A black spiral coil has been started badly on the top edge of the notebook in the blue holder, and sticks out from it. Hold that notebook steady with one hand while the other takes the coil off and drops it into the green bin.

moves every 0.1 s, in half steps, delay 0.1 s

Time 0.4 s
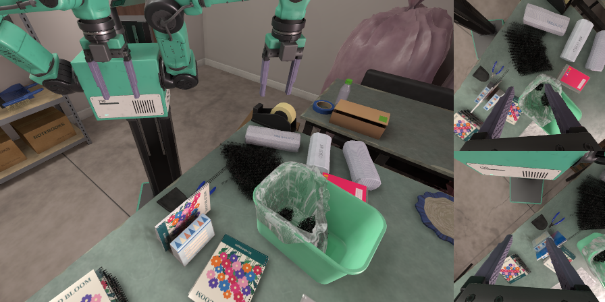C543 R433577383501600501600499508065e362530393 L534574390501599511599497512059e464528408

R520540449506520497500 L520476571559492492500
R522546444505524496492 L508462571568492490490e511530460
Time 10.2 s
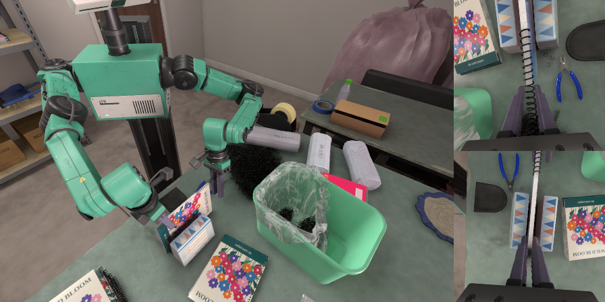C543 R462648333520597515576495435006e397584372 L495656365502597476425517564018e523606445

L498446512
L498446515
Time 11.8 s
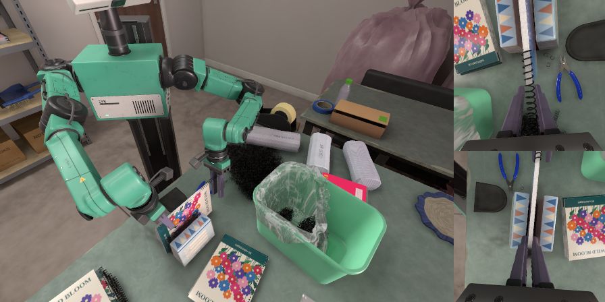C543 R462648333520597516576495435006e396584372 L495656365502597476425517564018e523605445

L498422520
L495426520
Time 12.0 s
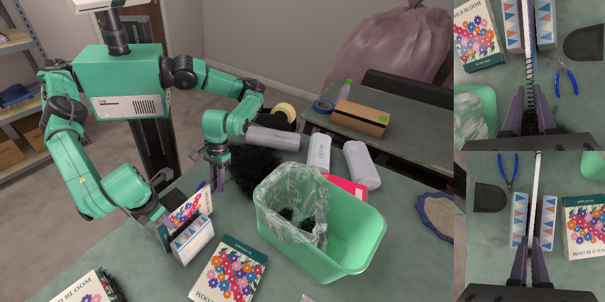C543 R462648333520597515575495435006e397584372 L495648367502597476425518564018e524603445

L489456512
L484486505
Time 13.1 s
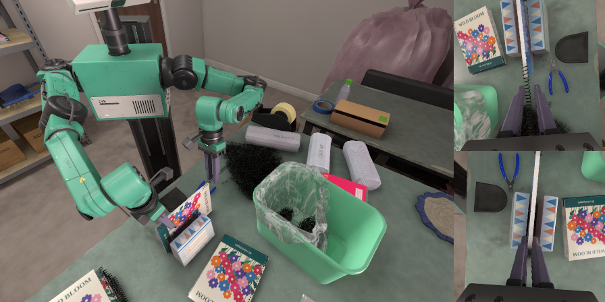C543 R462648333520597516576495436006e396584372 L491642369502597476425517564018e525601444

L507530499
L510516490
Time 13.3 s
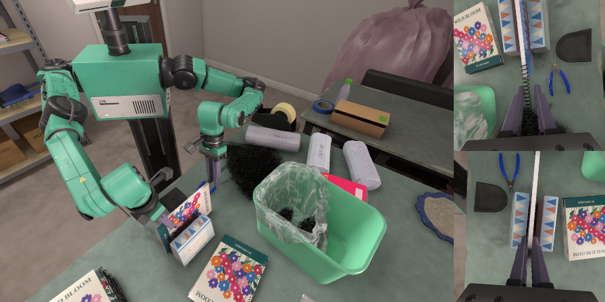C543 R462648333519597516576495436006e396584372 L492646369501597476425517564018e524603445

L512500479e503492486
L508482486
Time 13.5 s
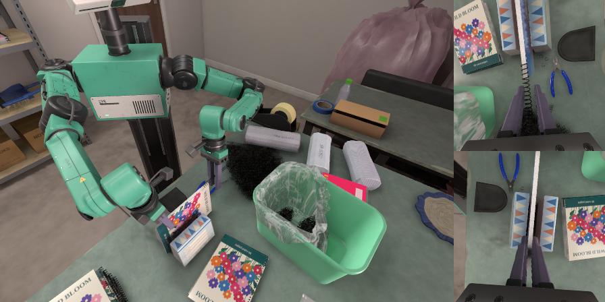C543 R462648333519597516576495436006e396584372 L493649368501597476425517564018e524603445

L502468501
L500462509
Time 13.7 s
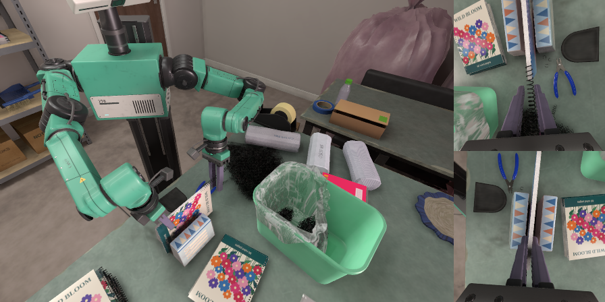C543 R462648333520597515575495435006e397584373 L494647366501597476425517564018e524602444

L497466510
L491480508
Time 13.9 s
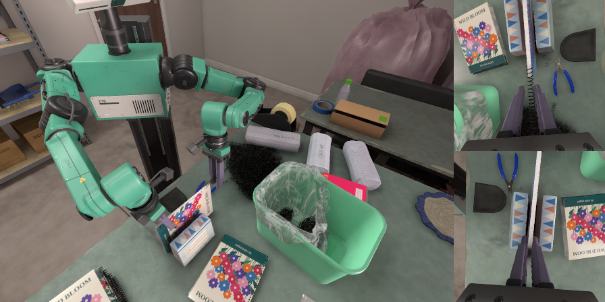C543 R462648333520597515575495434006e397584373 L494643367501597476425517564018e524601444

L487492507
L491498504
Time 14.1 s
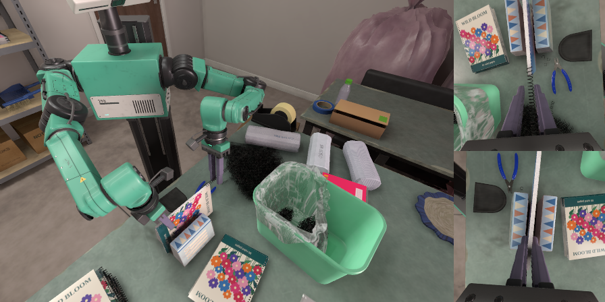C543 R462648333520597515575495435006e397584372 L493641367501597476425517564018e524601444

L495500502
hold
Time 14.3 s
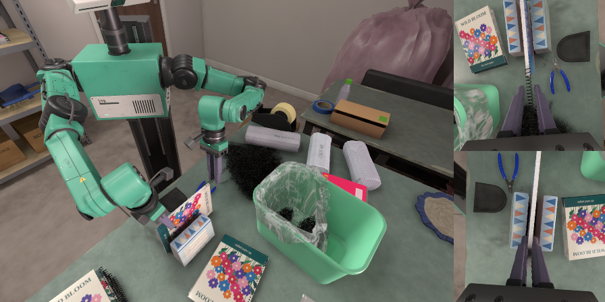C543 R462648333520597515576495435006e397584372 L493641368501597476425517564018e524601444

hold
L494500503
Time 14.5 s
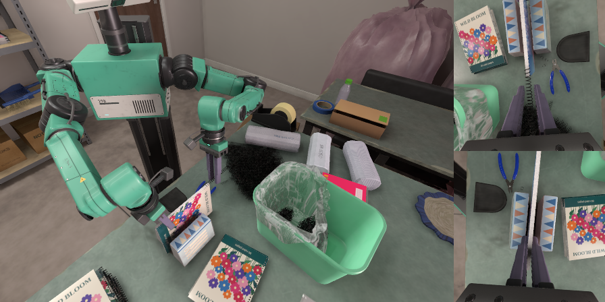C543 R462648333520597515576495435006e397584373 L492641368501597476425517564018e525601443

L487502507
L493510505
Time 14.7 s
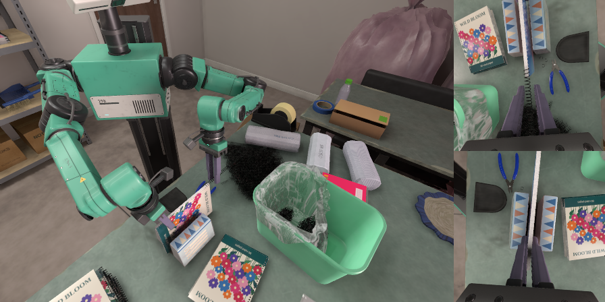C543 R462648333520597515576495435006e397584373 L492641368501597476425517564018e525601443

L500516500
L509510492
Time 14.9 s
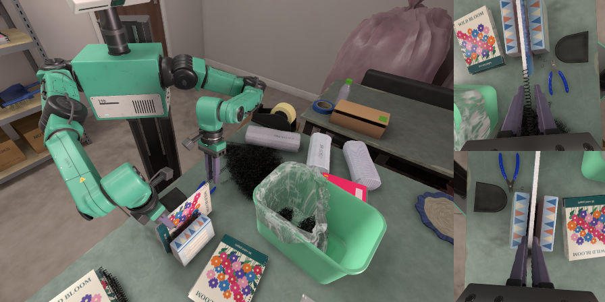C543 R462648333520597515576495435006e396584372 L491642369502597476425517564018e524601444

L516498484
L510486490
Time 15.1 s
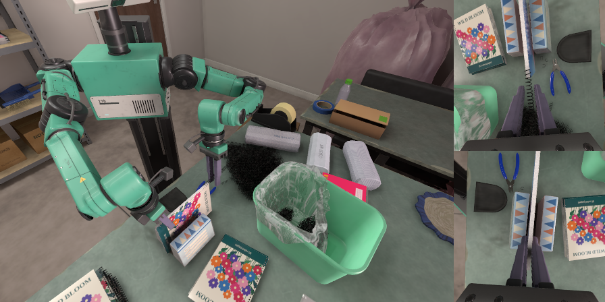C543 R462648333519597515576495435006e397584373 L493643367501597476425517564018e524601444

L502480501
L492486507
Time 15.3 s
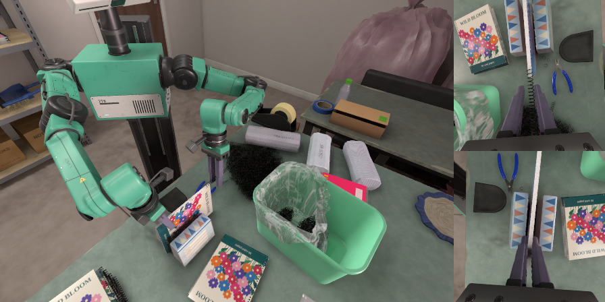C543 R462648333520597515575495434006e397584373 L494642366501597476425517564018e525600443

L489494508
L493500505
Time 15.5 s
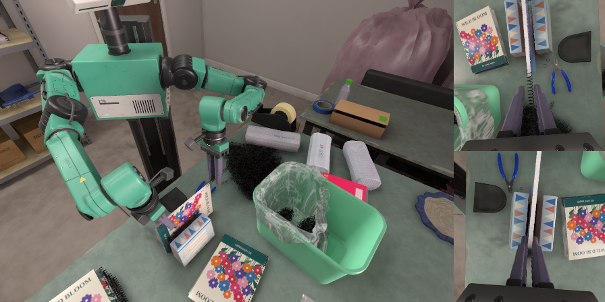C543 R462648333520597515576495435006e397584373 L493640367501597476425517564018e525600443

L496500503
hold
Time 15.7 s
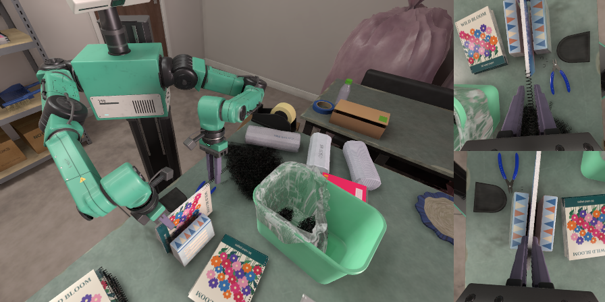C543 R462648333520597515576495435006e396584372 L492641368501597476425517564018e525600443

hold
L491500504
L487504507501502498500
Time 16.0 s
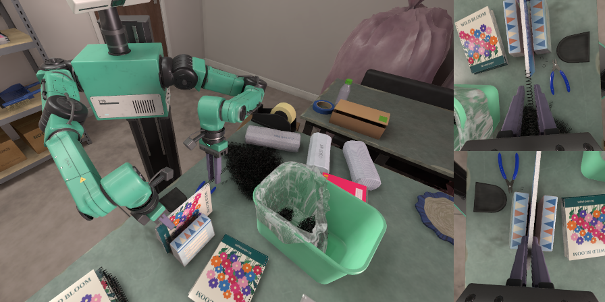C543 R462648333520597515576495435006e397584372 L492641368501597476425517564018e525600443

L494512506
L500522504500500500500
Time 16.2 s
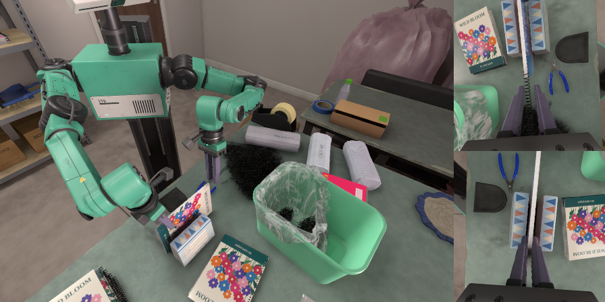C543 R462648333520597515576495435006e396584372 L491641368502597476426517564018e525600443

L505526503
L506522501500500500518
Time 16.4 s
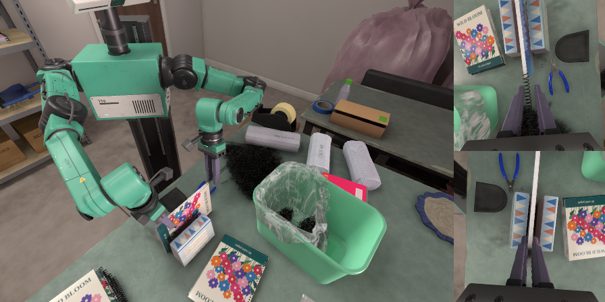C543 R462648333520597516576495436006e396584372 L491643368502597476426517564018e524601444

L506512497
L507500495497502501500
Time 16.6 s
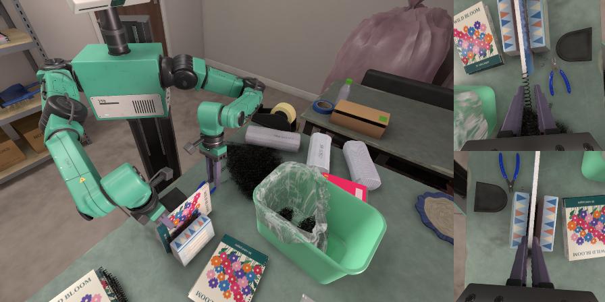C543 R462648333519597516576495436006e397584373 L492646369502597476426517564018e524603445

L511496504489506503500
L520496518476508505500
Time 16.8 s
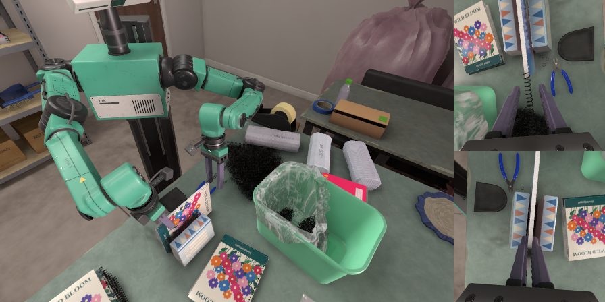C543 R462648333519597516576495435006e397584373 L493646368501597475426518565036e523603446

L530494533466512508500
L536492541460514510500
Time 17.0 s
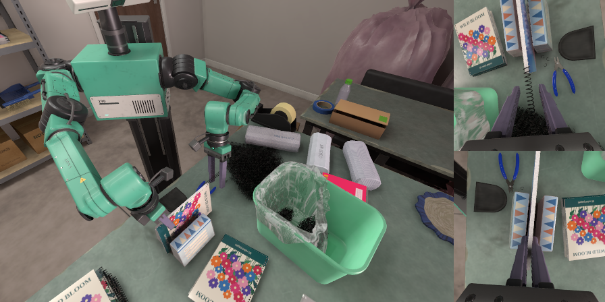C543 R462648333519597516576495435006e397584373 L495646369498594467428521566036e518611454

L540492543457516508500
L540490543457516508500
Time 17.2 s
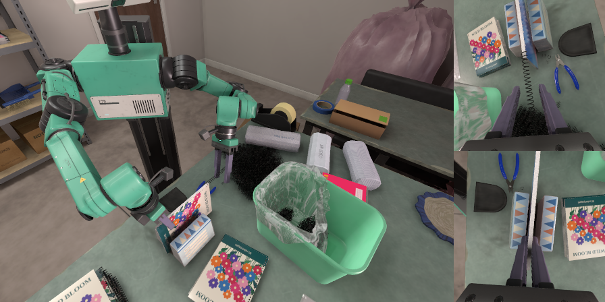C543 R462648333520597516576495435006e397584373 L499645374492588453430528566036e506619469

L542490544457516508500
L540490543456516509500
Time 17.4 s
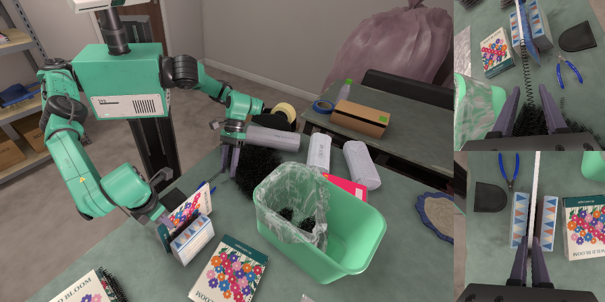C543 R462648333520597515576495435006e397584373 L504644379486579440433537564036e492622479

L539488545456516509500
L537488544457516508495
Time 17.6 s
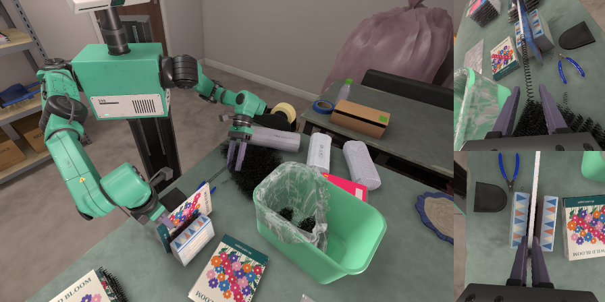C543 R462648333520597515576495435006e397584373 L509643384480567429435545562036e481624483

L529490535464514507500
L519492522474510506500
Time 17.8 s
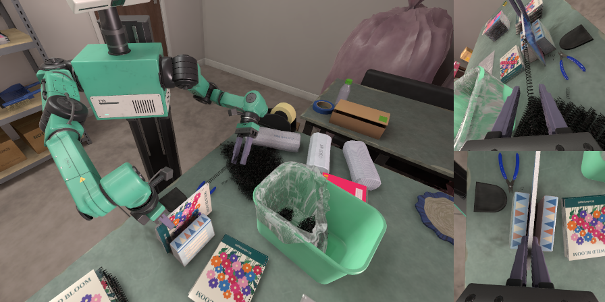C543 R462648333520597515576495435006e397584373 L513642390473554420437553557036e476626483

L508494511486506501495
L501496503496502500500
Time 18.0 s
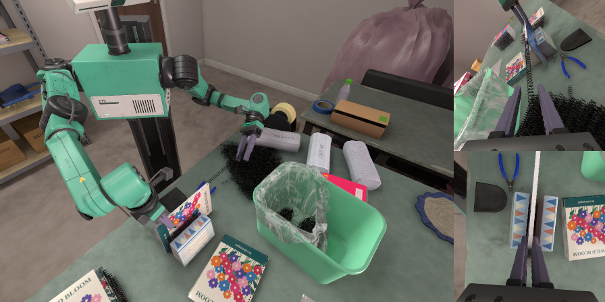C543 R462648333520597515576495435006e397584373 L516641392469545416438557554031e475627481

L498498499500500500495
hold
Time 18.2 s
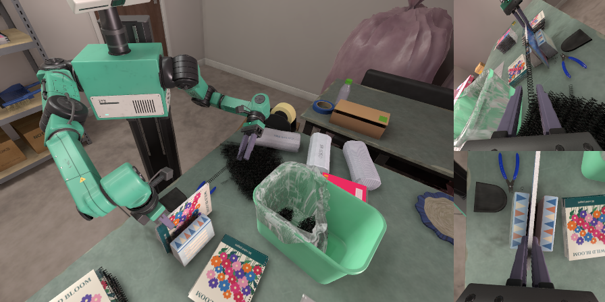C543 R462648333520597515576495435006e397584373 L516641393468543415439559553026e475628481

L497498501500500500495
hold
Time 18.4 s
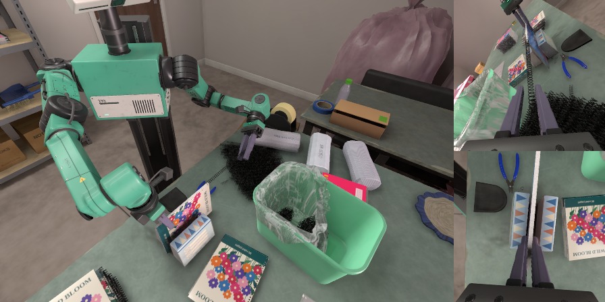C543 R462648333520597515576495435006e397584373 L516641393468543415439559553021e475628481

L497498501500500500495
hold
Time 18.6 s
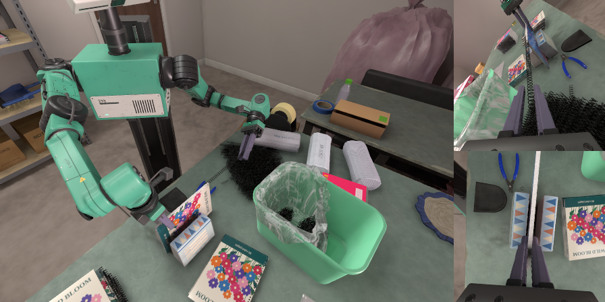C543 R462648333520597515576495435006e397584373 L516641393468543415439559553016e475628481

L498498499500500500497
hold
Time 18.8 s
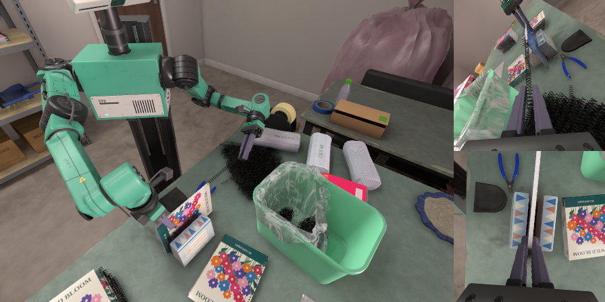C543 R462648333520597515576495435006e397584373 L516641393468543415438559553012e475628481

L498500499500500500497
hold
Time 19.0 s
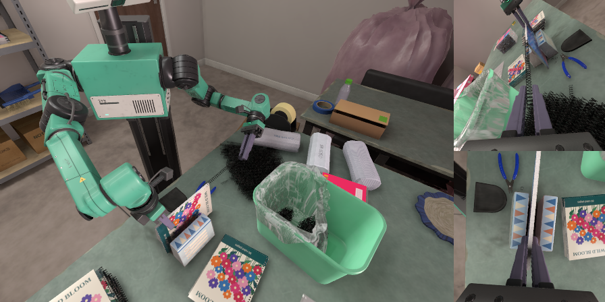C543 R462648333520597515576495435006e397584373 L516641393468543416439559553011e475628481

L497498501500500500497
hold
hold
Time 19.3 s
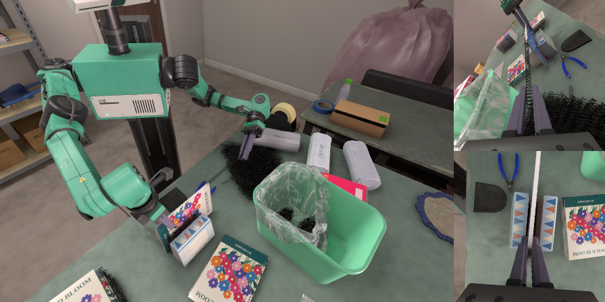C543 R462648333520597515576495435006e397584373 L516641393468543416439558553011e475628481

hold
L497500501510500510500
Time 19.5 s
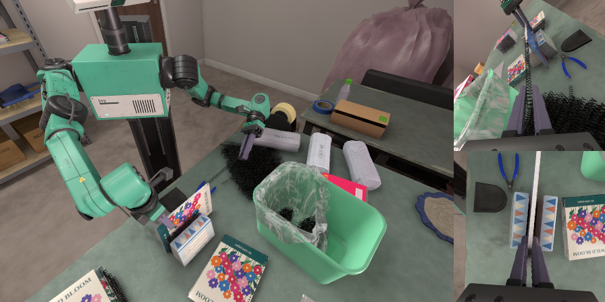C543 R462648333520597515576495435006e397584373 L516641393468543416439558553010e475628481

L496502503519500522500
L496502503524500527500
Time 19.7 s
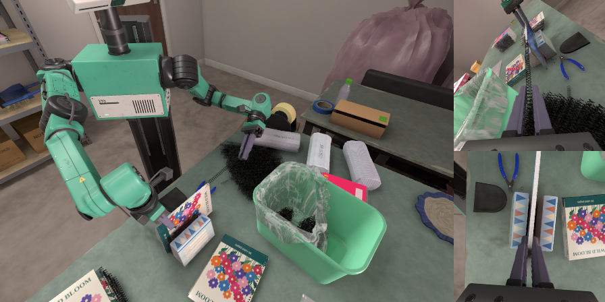C543 R462648333520597515576495435006e397584373 L516641393466546418435552556010e476627482

L496500503524500527500
L496500503523500524500
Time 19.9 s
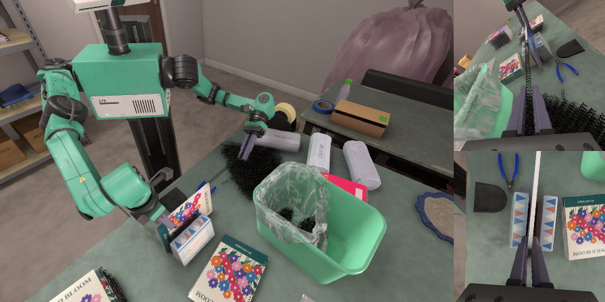C543 R462648333520597515576495435006e397584373 L516641393461549422430540560010e481625482

L495500504523500524500
L494500503522500526500
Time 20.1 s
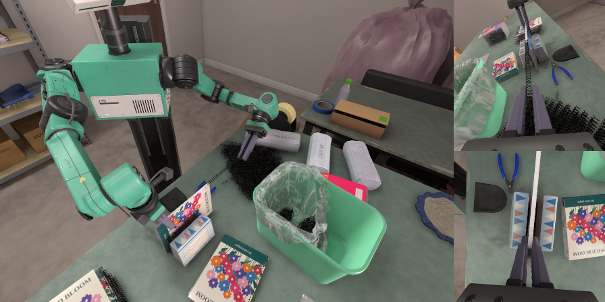C543 R462648333520597515576495435006e397584373 L515642394456551426427527563011e485623482

L495500504522500526500
L495498504523500524500
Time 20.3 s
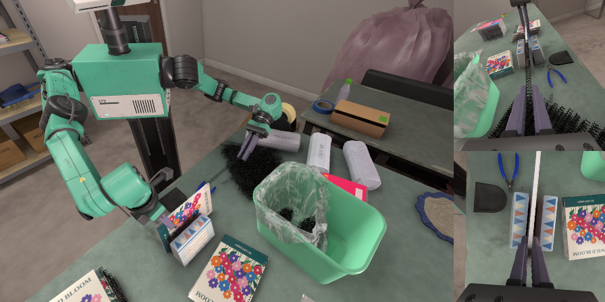C543 R462648333520597515576495435006e397584373 L515642394450553431425514565010e489621482

L496498503523500524500
L496500503522500526500
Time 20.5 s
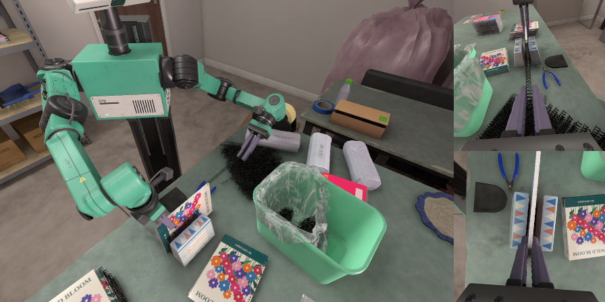C543 R462648333520597515576495435006e397584373 L515642394445553436424501565010e493620481

L495498504522500526500
L494498503523500524500
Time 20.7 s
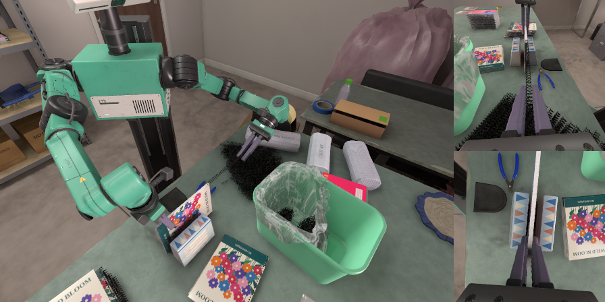C543 R462648333520597515576495435006e397584373 L514642395439552440425488565010e497618479

L494498503523500524500
L496498503523500524500
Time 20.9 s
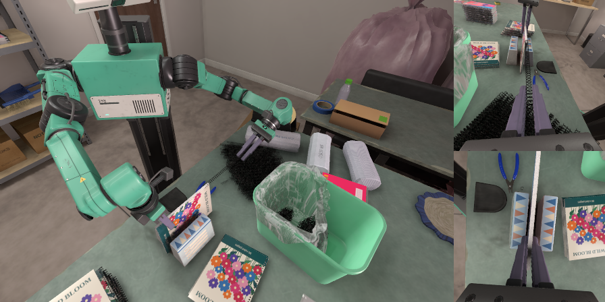C543 R462648333520597515576495435006e397584373 L514642395434551445427475563011e500616478

L497494501522500522500
L501484498520504509500
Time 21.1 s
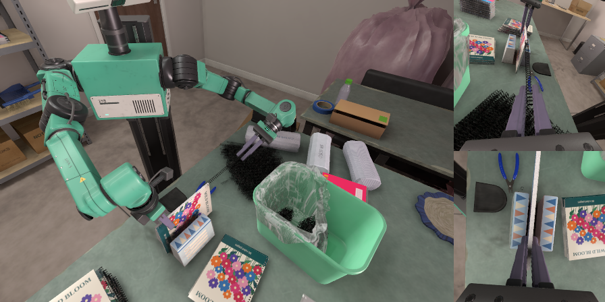C543 R462648333520597515576495435006e397584372 L514641395429549449430462561010e503615476

L507472492517508494500
L510462487519510483500
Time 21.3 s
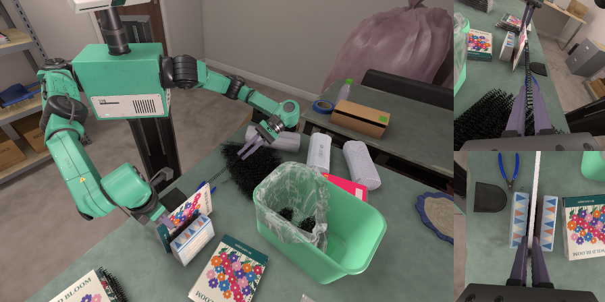C543 R462648333520597515576495435006e397584373 L514639395427552455432457559010e507613474

L510456483521512480500
L509454480523514479500
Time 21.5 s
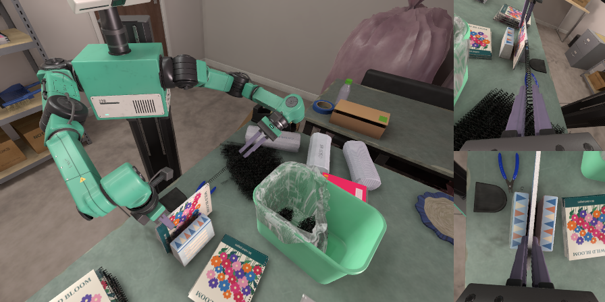C543 R462648333520597515576495435006e396584372 L516635393430560462432457559011e511609472

L508452477523514479500
L507452476522514481500
